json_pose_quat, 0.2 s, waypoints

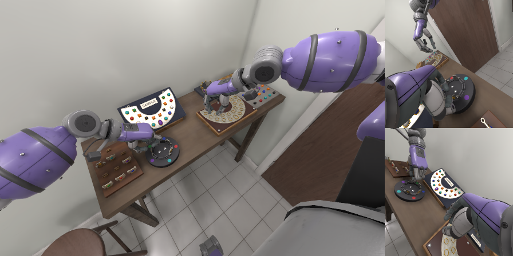R 420 -320 127, 0 0 -100, 90 43 0, 15, tips 15 32 125, 24 62 126, 6 62 125, -10 40 66. L 458 -69 46, -3 -12 -99, 14 98 -13, 4, tips 17 -33 106, 18 -61 108, 7 -43 73, -10 -40 66. Base. Head -34 52. Camera 149 -42 507, 51 -34 -79, -56 -83 0
{"right": {"position": [0.420, -0.320, 0.127], "rotation": [0.002, 0.532, 0.847, 0.000], "gripper": 0.015, "thumb": [0.015, 0.032, 0.125], "index": [0.024, 0.062, 0.126], "middle": [0.006, 0.062, 0.125], "ring": [-0.010, 0.040, 0.066]}, "left": {"position": [0.458, -0.069, 0.046], "rotation": [0.012, -0.071, -0.995, 0.062], "gripper": 0.004, "thumb": [0.017, -0.033, 0.106], "index": [0.018, -0.061, 0.108], "middle": [0.007, -0.043, 0.073], "ring": [-0.010, -0.040, 0.066]}, "base": [0.000, 0.000, 0.000], "head": [-0.590, 0.903]}

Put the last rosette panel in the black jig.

{"left": {"position": [0.467, -0.042, 0.066], "rotation": [0.003, 0.035, -0.998, 0.059], "gripper": 0.005, "thumb": [0.018, -0.033, 0.106], "middle": [0.006, -0.044, 0.075], "ring": [-0.010, -0.041, 0.065]}}
